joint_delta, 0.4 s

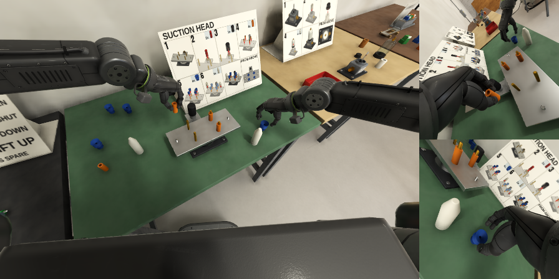R joints 98 69 -116 111 86 -35 0, 495 -245 50, 0 0 -100, 74 68 0, 41, tips 13 12 104, 20 66 106, 5 67 105, -8 34 55, -18 33 50. L joints 113 46 -114 115 90 -41 17, 491 84 152, 0 1 -100, -60 80 0, 9, tips 13 -29 104, 20 -49 106, 6 -51 105, -8 -35 50, -18 -34 45. Torso joints 702. Base. Camera 124 -5 509, 54 -4 -84, -7 -100 0

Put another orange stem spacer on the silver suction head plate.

R499500500500499501500501t500500500i500500500m500500500r500500500l500500499 L490459509518520517473491t501494498i500502499m500502499r500500500l500500501 B500500500
